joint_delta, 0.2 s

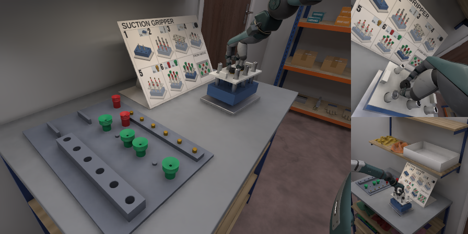R joints 17 7 114 22 0, 558 -135 137, 0 0 -100, 96 -29 0, 11, tips 15 28 125, 16 63 125, 6 45 70. Torso joints 480. Base. Camera 224 507 365, 57 -62 -54, -71 -70 5

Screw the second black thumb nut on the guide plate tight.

R500500500500500504t502496499i499504500m500500499 B500500500
